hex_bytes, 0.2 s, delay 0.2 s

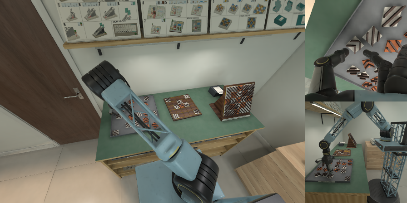R -327 846 650, 0 100 0, 66 0 75, 41, tips 0 -33 176, 30 125 157, 0 31 178, -30 125 157. Base. Head -14 47. Camera 920, 0 73 68, 100 0 0

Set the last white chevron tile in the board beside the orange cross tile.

8087FD80D800800800BB0800800800800800800800800800800800800800800800800800
